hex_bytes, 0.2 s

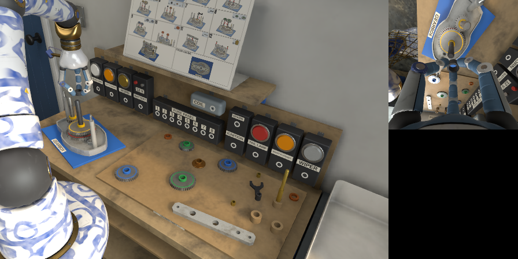R -367 478 935, 0 100 0, 74 0 67, 19, tips 0 -18 146, 15 9 146, -16 9 146. Base. Camera 685, 4 55 84, 100 -7 0

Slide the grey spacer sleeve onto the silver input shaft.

9B57C6869801802847F76800800800800800800800800800800800800
